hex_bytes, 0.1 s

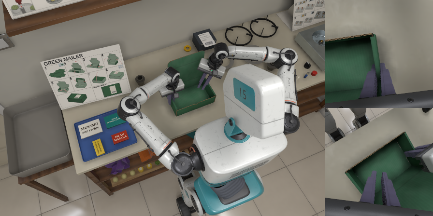R 188 1140 766, -25 96 -10, -92 -20 34, 14. L 24 1242 730, 0 100 0, -92 0 -39, 9. Base. Camera 1280, -2 87 48, 100 2 0

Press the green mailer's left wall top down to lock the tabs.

8AC83482F75B83A9DCE9B800800800800800800F30800800800
